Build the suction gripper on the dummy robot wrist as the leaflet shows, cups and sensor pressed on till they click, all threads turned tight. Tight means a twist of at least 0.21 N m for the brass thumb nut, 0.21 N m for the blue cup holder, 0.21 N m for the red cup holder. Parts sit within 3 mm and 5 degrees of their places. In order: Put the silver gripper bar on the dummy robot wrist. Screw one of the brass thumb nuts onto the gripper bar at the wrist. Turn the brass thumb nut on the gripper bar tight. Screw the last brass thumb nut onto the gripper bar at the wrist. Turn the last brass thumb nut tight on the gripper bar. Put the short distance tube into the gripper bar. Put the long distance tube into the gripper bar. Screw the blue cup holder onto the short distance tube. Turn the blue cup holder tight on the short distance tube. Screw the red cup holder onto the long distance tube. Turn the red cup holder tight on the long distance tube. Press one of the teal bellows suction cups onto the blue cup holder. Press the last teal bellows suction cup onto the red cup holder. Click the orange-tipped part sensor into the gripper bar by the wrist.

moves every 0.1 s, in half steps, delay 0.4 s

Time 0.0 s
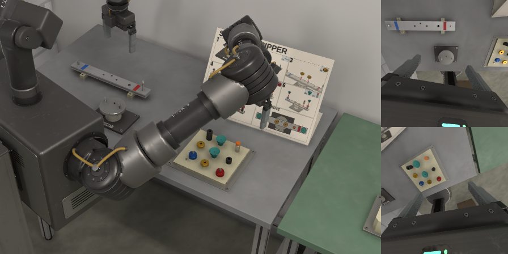C542 R549762559500600500574500432110e538679498 L450758644500600500574500433110e390676632

hold
R500498500
R500494500
R500490500e500488500 Le501496504
R500484500e502482501 Le500492506
R498478499e502476501 L500502500e502488509
R498474499e500474500 Le501488511
R500468500e500468500 Le501486511
R500464500e500466500 Le501486513
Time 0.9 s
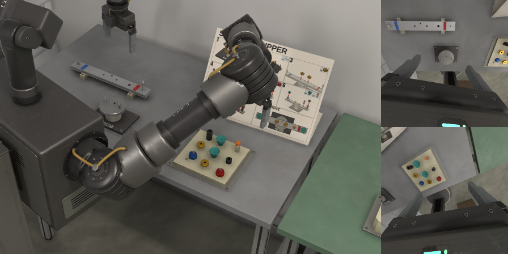C542 R550760559500600500574500432110e538678498 L450758644500600500574500433110e390676632

R500460500e500462500 Le503484513
R500460500e500458500 L498500499e503482513
R500456500e500456500 Le505480512
R499454498e500456500 Le505482512
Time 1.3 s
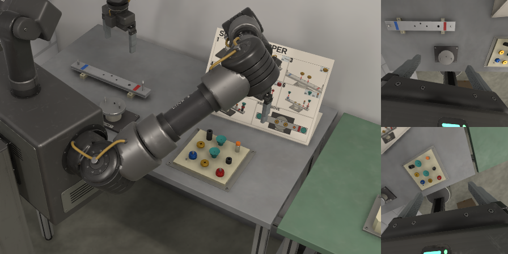C542 R549754559500600500574500432110e538671498 L450759644500600500574500432110e391673634

R501454498e500456500 Le505484512
R500454500e500456500 Le505482512
R500456500e500456500 Le506482510
R500456500e500456500 Le506482510
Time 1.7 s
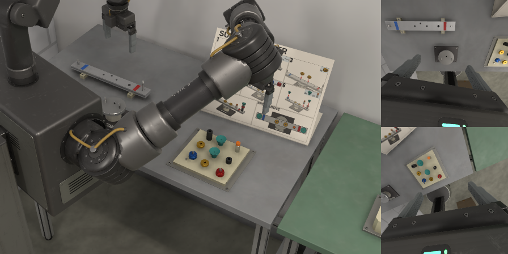C542 R549746559500600500574500432110e538664499 L450759644500600500574500433110e392670636

R500458500e500458500 Le506482508
R500460500e500458500 Le506482508
R498466499e502462501 Le506486508
R498470499e502468501 L501498498e505488505
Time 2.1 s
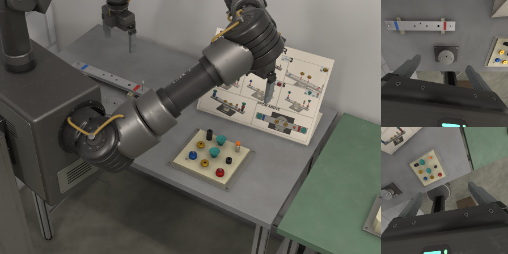C542 R549736559500600500574500432110e538653498 L450759644500600500574500433110e393665639

R500474500e500474500 Le503490505
R500478500e500478500 Le503492503
R500482500e500482500 L500498500
R500488500
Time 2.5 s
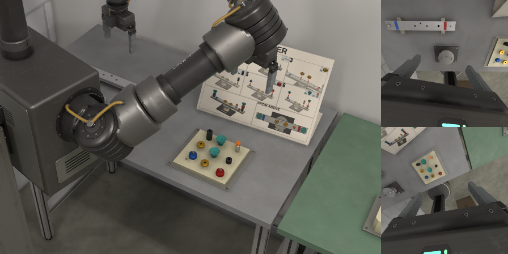C542 R549729559500600500574500432110e538646498 L450759644500600500574500433110e394663640

hold
hold
hold
hold
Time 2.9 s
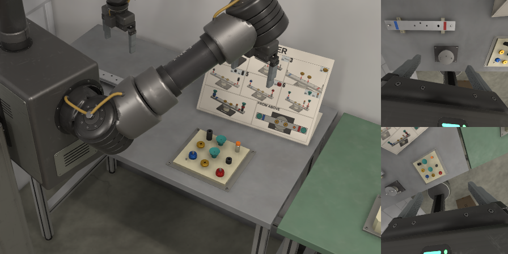C542 R549724559500600500574500432110e538642498 L450759644500600500574500433110e395661641

B492500497
B477500493
B463500488
B453501484
B449501482
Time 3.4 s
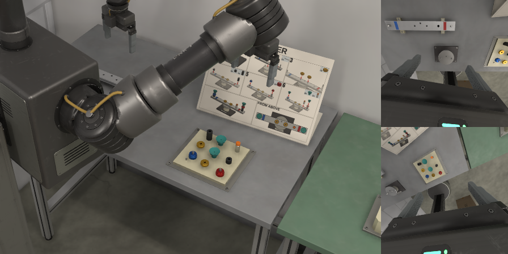C542 R549724559500600500574500432110e537641497 L450759644500600500574500432110e395661640

B452501485
B462500489
R505504512 B475500493
B493500495
